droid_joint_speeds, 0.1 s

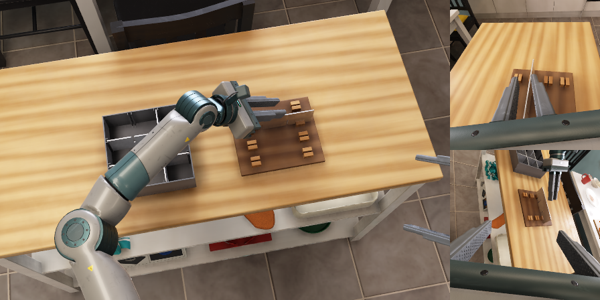R joints 61 64 -14 137 -78 88 -14, 467 -252 1131, 49 56 -67, 87 -26 42, 128. L joints 82 27 -77 81 -77 49 -26, 760 -33 970, 24 -75 -61, -95 -31 1, 24. Torso joints 619. Base. Camera 222 156 2109, 36 -4 -93, -12 -99 0

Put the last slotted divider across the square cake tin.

[0.01, 0.00, 0.00, 0.00, 0.00, 0.00, 0.01, 0.00, -0.03, -0.43, 0.18, -0.70, 0.37, 0.47, -0.85, 0.81, 0.000, 0.000, 0.000, 0.00]
